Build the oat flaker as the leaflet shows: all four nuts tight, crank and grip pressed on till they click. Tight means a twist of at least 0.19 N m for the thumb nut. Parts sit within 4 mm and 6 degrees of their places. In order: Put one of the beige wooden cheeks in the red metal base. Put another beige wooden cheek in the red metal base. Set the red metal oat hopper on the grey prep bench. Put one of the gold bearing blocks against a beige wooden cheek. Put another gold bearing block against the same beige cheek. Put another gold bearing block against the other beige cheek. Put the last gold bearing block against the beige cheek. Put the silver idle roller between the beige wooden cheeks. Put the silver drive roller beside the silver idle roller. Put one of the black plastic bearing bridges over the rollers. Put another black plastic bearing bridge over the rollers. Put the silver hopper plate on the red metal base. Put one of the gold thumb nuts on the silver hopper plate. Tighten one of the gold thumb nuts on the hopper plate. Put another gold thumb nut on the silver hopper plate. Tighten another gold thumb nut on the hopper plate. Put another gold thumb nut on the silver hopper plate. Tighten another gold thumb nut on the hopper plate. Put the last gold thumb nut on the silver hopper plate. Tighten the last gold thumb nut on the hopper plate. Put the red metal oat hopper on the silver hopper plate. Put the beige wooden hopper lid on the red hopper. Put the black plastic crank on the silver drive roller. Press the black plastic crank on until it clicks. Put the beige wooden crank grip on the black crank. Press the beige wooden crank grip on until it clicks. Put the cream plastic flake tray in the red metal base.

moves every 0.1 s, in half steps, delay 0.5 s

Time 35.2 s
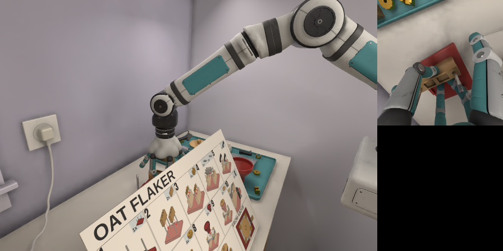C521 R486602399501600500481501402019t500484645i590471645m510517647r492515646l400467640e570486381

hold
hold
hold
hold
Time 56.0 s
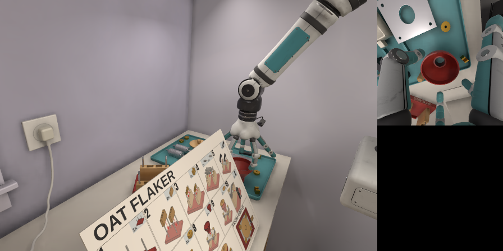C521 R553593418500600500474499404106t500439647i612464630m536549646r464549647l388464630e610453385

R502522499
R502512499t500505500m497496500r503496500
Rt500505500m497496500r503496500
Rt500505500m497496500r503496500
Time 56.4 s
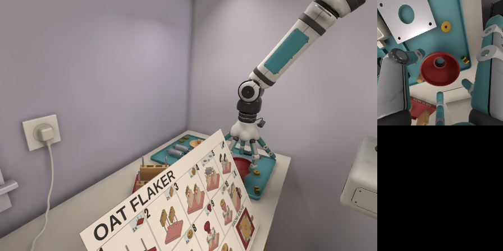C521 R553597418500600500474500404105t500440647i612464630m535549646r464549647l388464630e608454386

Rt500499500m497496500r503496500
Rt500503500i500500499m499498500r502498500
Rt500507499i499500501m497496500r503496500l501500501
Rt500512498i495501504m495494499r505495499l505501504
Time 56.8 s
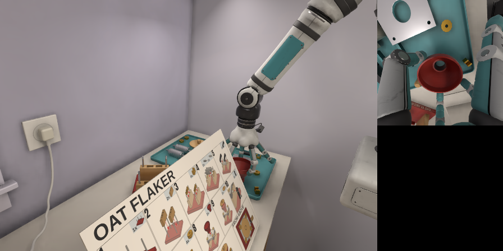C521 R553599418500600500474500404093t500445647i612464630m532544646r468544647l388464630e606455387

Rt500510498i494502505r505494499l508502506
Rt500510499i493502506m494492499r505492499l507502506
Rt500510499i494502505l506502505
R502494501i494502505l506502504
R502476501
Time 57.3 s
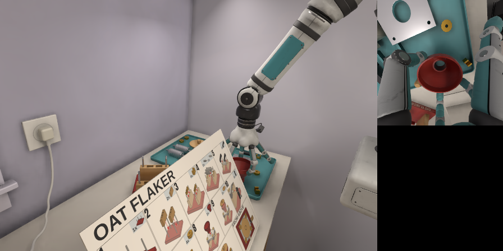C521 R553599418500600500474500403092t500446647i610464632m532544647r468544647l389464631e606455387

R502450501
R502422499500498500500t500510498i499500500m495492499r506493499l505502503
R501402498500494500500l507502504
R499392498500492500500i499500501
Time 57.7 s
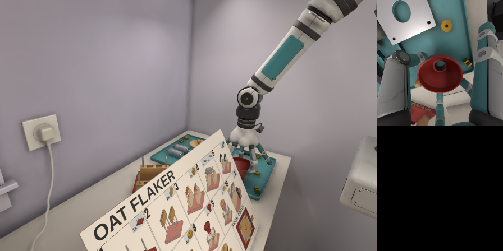C521 R553599418500600500474500404091t500447647i602467639m531544647r468543647l398467638e606455387

R495390494500492500500i496502502l505502502
R492392491500492500500
R489392488500490500500i498501501l503501501
R484394485498490499500i496501502
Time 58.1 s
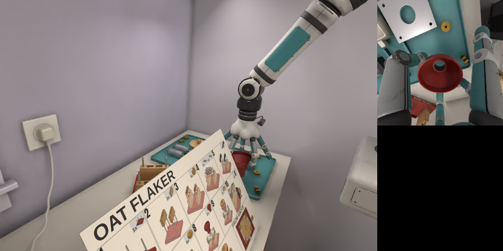C521 R553587418500600500475500403091t500447647i599468641m531544647r468543647l403468641e616450381

R477396479498490499500
R469400472500490500500
R462406466500488500500
R452416459498488499500i498501501
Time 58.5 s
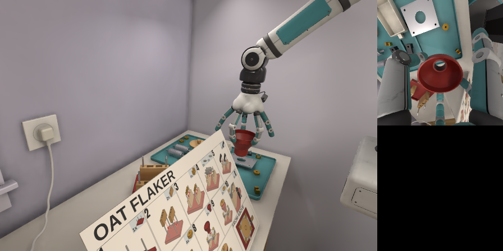C521 R550561416499600500482500402091t500447647i595469643m532543647r468544647l410471644e628446374

R443424452498488499500
R437436444500488500500
R432448439500486500500
R427458437500486500500
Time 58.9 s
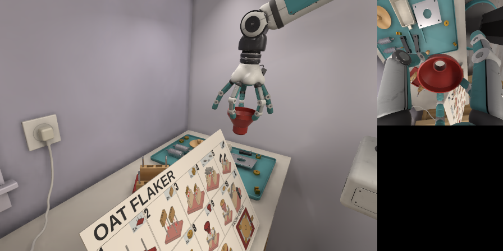C521 R544540410500600500490500400091t500447647i592470644m532543647r468544647l411471645e632445370

R423468436499486502500
R423478434499488504500
R425484430499488504500
R423492430498486506500
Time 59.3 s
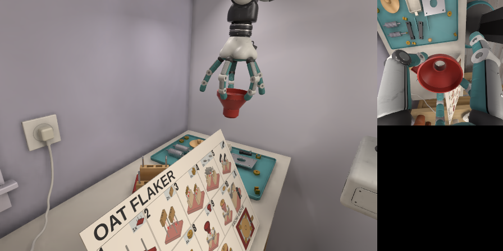C521 R532527400500600500498500400091t500447647i591471645m532543647r468544647l411471645e626446370

R421498429500486508500
R422506431500486508500
R424514432500486506500
R425524434499486504500
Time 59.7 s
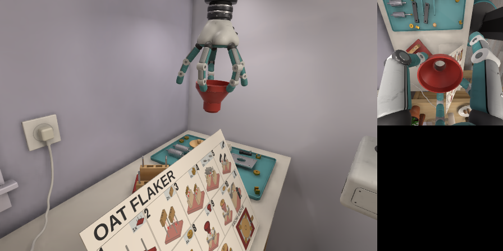C521 R513521384499600500509500400091t500447647i590471645m532543647r468544647l411471645e614449369

R425532434499486504500
R429542438499488504500
R434552441499488504500
R442564448499488502500
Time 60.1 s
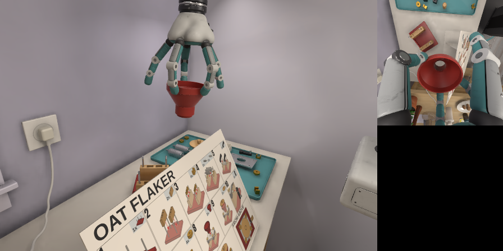C521 R497522370495600500518501402091t500447647i590471645m532543647r468544647l411471645e600456366

R449574454500488500500
R457584460501488498500
R463592468499488496500
R472596475500490494500
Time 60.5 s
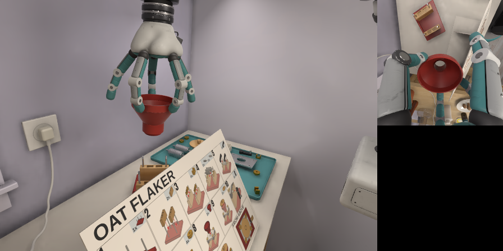C521 R479532355494600499529501404091t500447647i590471645m532543647r468544647l411471645e585467362

R481600480500490494500
R487602486501490496500
R490602491501490498500
R493602494500492500500
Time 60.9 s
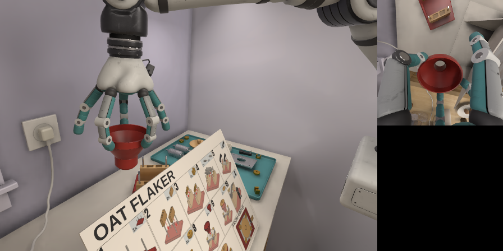C521 R468551346496600499538501407091t500447647i590471645m532543647r468544647l411471645e572481358

R497602495499492502500
R501596496499494502500
R502586499500496500500
R502564501
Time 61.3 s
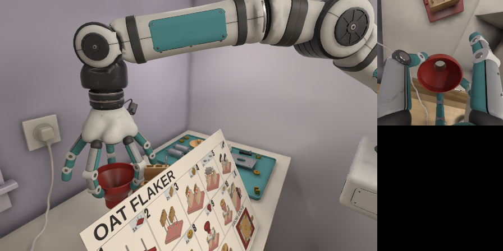C521 R464573342501600500545499410091t500447647i590471645m532543647r468544647l411471645e564494355

R502540501499498502500
R504516501
hold
hold
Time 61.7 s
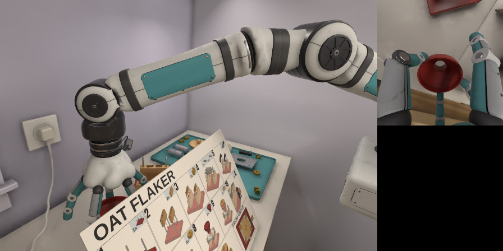C521 R464595342501600500549499413091t500447647i590471645m532543647r468544647l411471645e561503355

hold
Rt500505499m497496499r502496499
Rt500499500m500500501r500499500
Rm500501500r500501500
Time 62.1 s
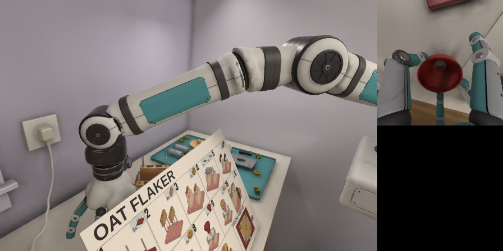C521 R463600342500600499549499413092t500446647i590471645m532544647r468544647l411471645e560506355

Rm501501500r500501500
R502496499t500499500r500501500
Rm501501500r499501500
Rt500496500m502503500r498503500
Rt500497500
Rt500501500i510497495m500500499r500499500l489497494
R506482502500504500500t500505500i522493484m497496500r503496500l477493484
R505460504499510502500t500509500i520493485m495493500r505493500
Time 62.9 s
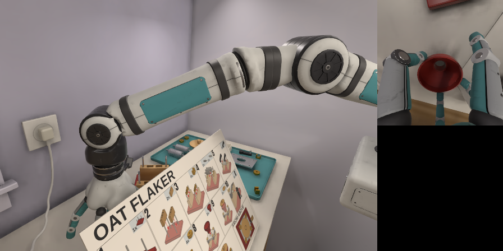C521 R463600342500600499549499413096t500444647i590471645m533545647r467545647l411471645e560506355

R512440522499524502500t500511500m494491500r507491500
R525434551500544500500t500511500m493490500r507490500
R533442572501558498500t500511500m493490500r507490500
R537458580501564496500t500511500m493490500r507490500
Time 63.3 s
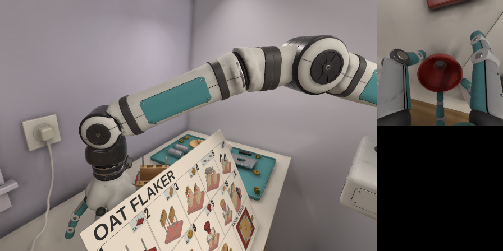C521 R464599342501600499549499413097t500444647i601468640m533546646r467545647l401468640e560505355

R539474580502566494500t500511500m493490500r507490500
R538482578502566494500t500511500m493490500r507490500
R534486575502568494500t500511500m493490500r507490500
R533488572502568494500t500511500m493490500r507490500
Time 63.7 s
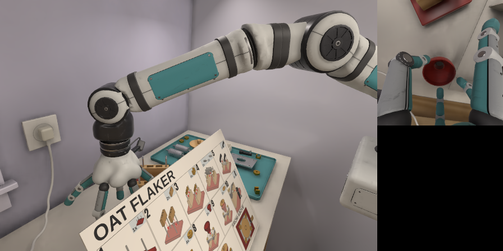C521 R467587351500600499521499402071t500457647i609465633m526535647r474535647l388464629e565493359

R532492570501566496500t500503499m498498499r502497499
R530492567503566497500t500506497i502500498m496495497r504495497l501500501
R531494565503568497500t500502500i504499496m498498500r502498500l499500500
R532494563503568497500t500501500i504499496m499499500r501499500
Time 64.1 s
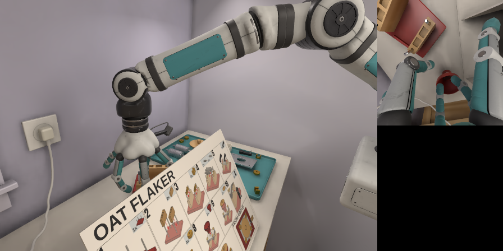C521 R475583368503600499472500404043t500471647i609464633m518524647r482524647l388464629e569485367

R532496563503566497500t500503499i503499497m498498499r502497499l501500501
R530496561503566497500t500500501i505498496m500499500r501499500l500500501
R528496560505568497500t500499500
R528496560505568497500t500502499i503499497m499498499r501498499l502500502
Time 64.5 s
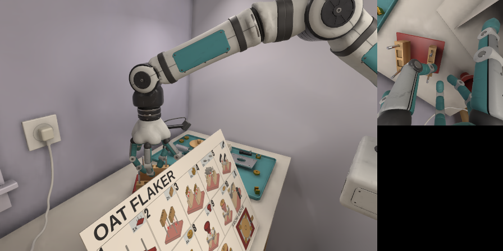C521 R481582382505600498429503430028t500478645i608465634m513518645r487518646l388464629e572481373

R528498560503566497500t500501501i502499498m500500501r500500501l499500500
R528498560502566499500t500501500i501500499m499500500r501499500l500500501
R530498561504568499500t500503499i497501502m498498499r502498499l502501502
R531498559505568497500t500500501i501500500m500500501r499501500l500500499
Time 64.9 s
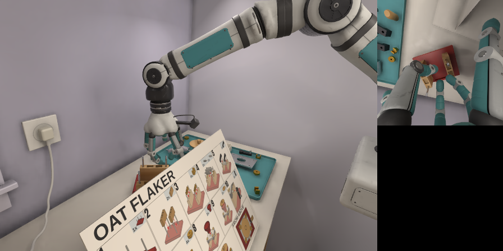C521 R487582396506600498404506473026t500478646i611464631m513517646r488516646l388464629e575478379

R529500558503566497500t500499501m500500501l499499499
R528500560502566499500l498499498
R530500561504568499500
R530502561504568499500
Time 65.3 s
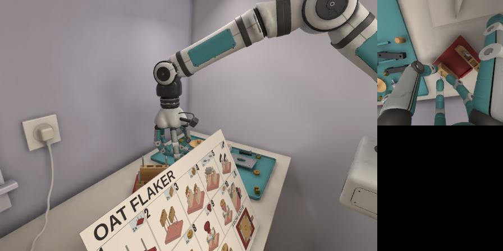C521 R494581410507600497405507529022t500481645i611464631m512516646r489515646l389464631e578476385

R528502560504566499500l499500499
R530504561503566497500
R532504563503568497500
R532506563504568499500
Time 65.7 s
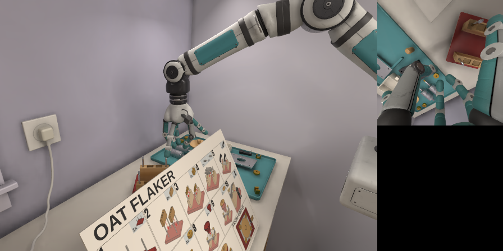C521 R499582422506600496426507567025t500479647i613464629m512517647r488517646l387463629e581476390

R531508565504566499500
R533510566502566499500
R534514570502568499500
R534518570502568499500
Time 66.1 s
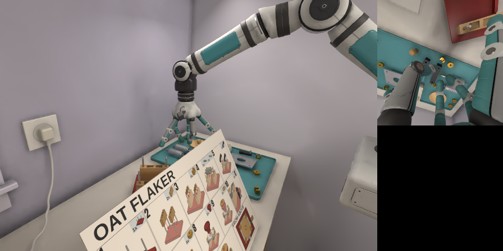C521 R504583435506600495468506595025t500479647i613464629m512517647r488517646l389464631e583476396

R536528571503566497500
R535540573503566497500
R532556563502562494500
R526576545500556494500
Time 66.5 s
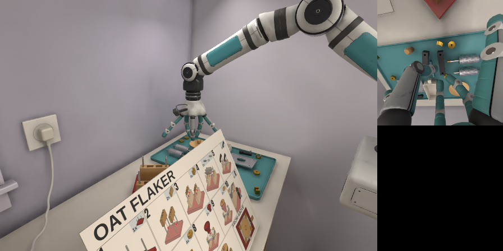C521 R511586449504600495518504598025t500479647i613464629m512517647r488517646l389464631e585478403

R517574526500540494500
R510556509499522496500
R504532499
R502512499
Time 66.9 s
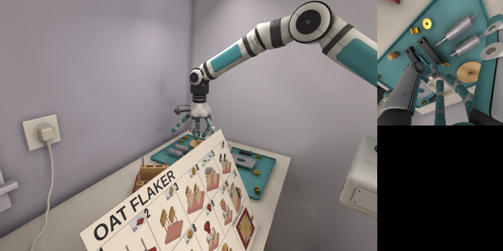C521 R518595464505600494562502578025t500479647i613464629m512517647r488517646l389464631e585485412

hold
hold
R502510499500502500500
R503522497501504502500t500502500m499498500r501499500l499499498
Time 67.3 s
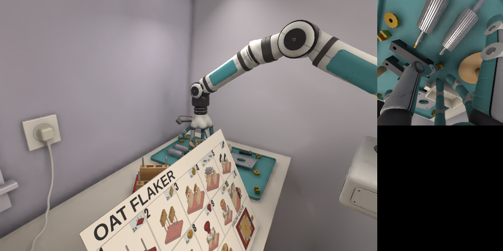C521 R520608467507599492577500564025t500479647i613464629m512517647r488517646l389464631e583493416

R505526497t500505500m497496500r503497500
R505520497500502500500m497495500
R504512499t500505500m496495500r503496500
Rt500505500m496495499r503496500
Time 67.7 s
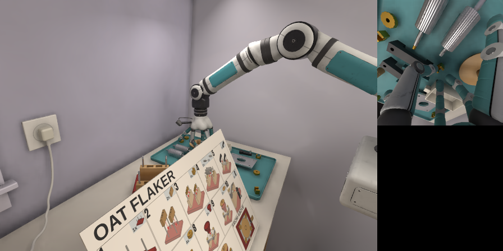C521 R520609467507599492577500564025t500479647i613464629m512517647r488517646l389464631e583494416

Rt500505500m496495499r503496500l496499496
Rt500501500r503496500
Rt500499499m500499499r503496500
Rt500504498i499500501m498497498r501498499
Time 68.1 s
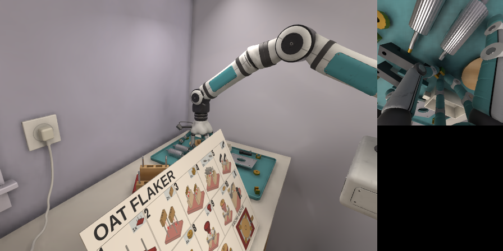C521 R520614467507599492578500563015t500485647i613464629m509512647r490513647l391464633e582496417

Rt500507497i496501504m498497498r501498498l498500499
Ri495502505l500501500
Rt500505498i494502505l501501501
Rt500504498i496501503m498496498r502497498
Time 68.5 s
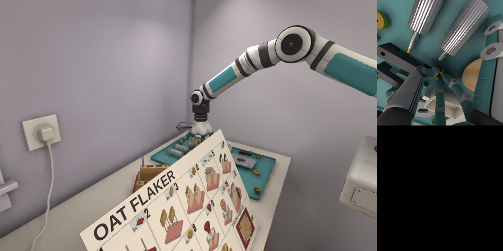C521 R520614467507599492578500563011t500485647i613464629m507510647r493511647l391464633e582496417

R502494499i497501502l504501503
R501476498500498500500i496501503l503501502
R499458498500496500500
R495448490499492502500i497501503l503501502
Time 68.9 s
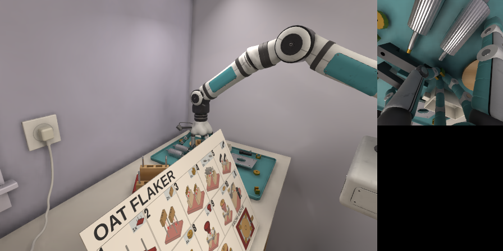C521 R520614467507599492578500563010t500488647i607465634m507511647r492511647l392465633e582496417

R486448477501488502500
R473448457502480501500
R459448440500472500500i503499497m497496498l502500501
R450448429499464502500
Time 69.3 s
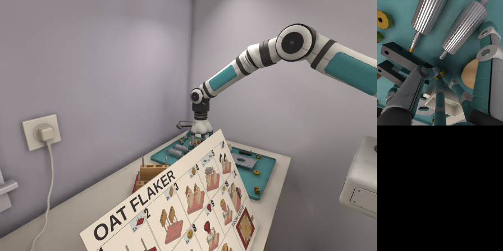C521 R520610467507599492577500564010t500487647i604466637m507511647r493511647l395466636e583493416

R446452420501458502500
R443454417502454501500
R442458414500452500500
R440460414500450500500
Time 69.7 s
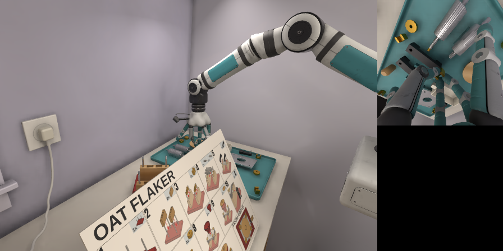C521 R512597457507600494565500576010t500487647i603466638m507511647r493511647l398467638e582487410

R442462414500452500500
R442464414500454500500
R443470417500458500500
R450478429500468500500
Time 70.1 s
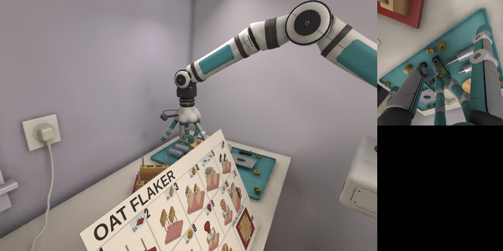C521 R501589441508600497539500592009t500487647i602467638m507511647r492511647l399467638e578483400

R460486443500476500500
R470500454500482500500
R474514459500486500500
R484534475500490500500
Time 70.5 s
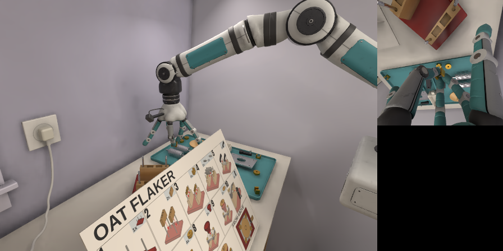C521 R486582420509600501502499600009t500487647i602467638m507511647r492511647l399467638e573485390

R495548488499494502500
R502552499r501498499
R502544501
R502524501500500500500
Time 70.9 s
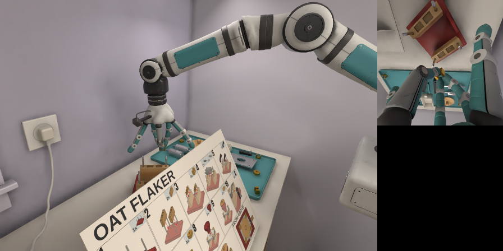C521 R479583411509600502489499599009t500487647i602467638m507511647r492511647l399467638e569489385

hold
hold
R504498499
hold
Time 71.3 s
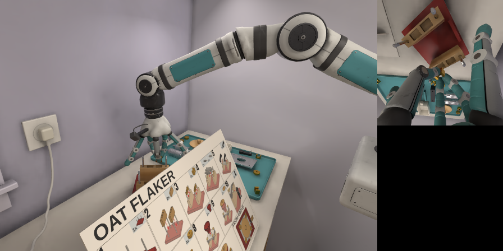C521 R479593410509600502488499599010t500487647i602467638m507511647r492511647l399467638e566494385

R502498501
R501498502501502498500
R503502503
R504504501
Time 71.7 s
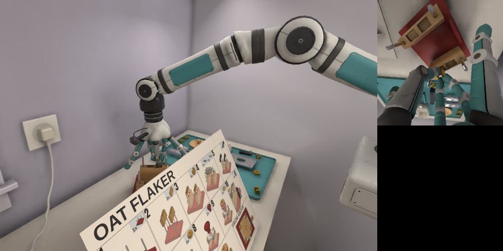C521 R479594410509600502488499599010t500487647i602467638m507511647r492511647l399467638e566495385

R502504499
R502506499
R502506501
R504506501
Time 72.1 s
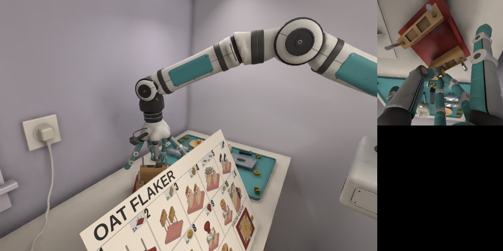C521 R479595410510599502489499599010t500487647i602467638m506511647r492511647l399467638e566496385

hold
hold
hold
Rt500503499i504499497m498497498r501499499
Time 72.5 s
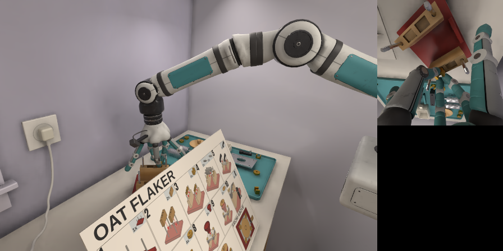C521 R479596410510599502488499599010t500487647i602467638m506511647r492511647l399467638e565497385

Rt500501500i501500499m499499500r501500500
Rt500499500i501500500m501500500r500501500
Rm501501500
Rt500499499r499501500
Ri500499500m501502500r499501500
